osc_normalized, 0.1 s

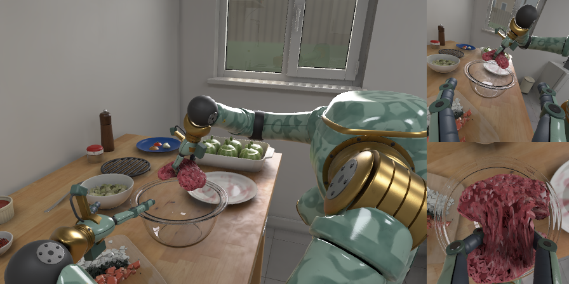R 402 -144 176, 35 -11 -93, -32 -95 -1, 19, tips 0 -10 96, 0 20 97. L 394 124 232, 3 -100 -7, -98 -4 21, 83, tips 0 50 96, 0 -49 97. Camera 132 518 500, 26 -91 -33, -96 -28 3

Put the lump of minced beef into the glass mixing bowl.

[0.000, 0.006, -0.058, 0.000, 0.000, 0.000, 0.91, 0.000, 0.000, 0.000, 0.000, 0.000, 0.000, 0.000, 0.000, 0.000, 0.000, 0.000, 0.000, -1.00, 0.000, 0.000, 0.000, 0.000, 0.000, 0.000]
